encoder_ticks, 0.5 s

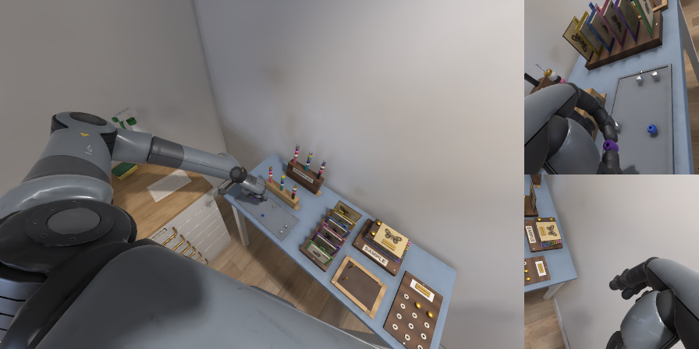R joints 62 138 -79 68 -43 86 112, 253 -681 1362, -26 -12 -96, 93 24 -28, 96, tips 17 -13 122, 29 106 123, 6 107 125, -18 107 121. L joints 52 70 -90 106 101 -22 -48, 468 196 880, 1 0 -100, -25 97 0, 0, tips 17 -33 107, 25 -56 108, 6 -44 68, -13 -40 60. Torso joints 812. Base. Head 22 53. Camera 118 28 1559, 56 22 -80, 37 -93 0
2749,3620,1149,2821,1560,3028,3323,96,17,-13,122,29,106,123,6,107,125,-18,107,121,2644,2840,1022,3254,3199,1798,1506,0,17,-33,107,25,-56,108,6,-44,68,-13,-40,60,812,0,0,2048,2297,2649

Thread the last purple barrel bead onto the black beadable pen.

2750,3621,1149,2821,1560,3029,3323,96,17,-13,122,29,106,124,6,107,125,-18,107,121,2744,2787,1006,3303,2900,1782,1975,0,18,-37,106,25,-53,107,6,-44,66,-13,-41,58,812,0,0,2048,2296,2649
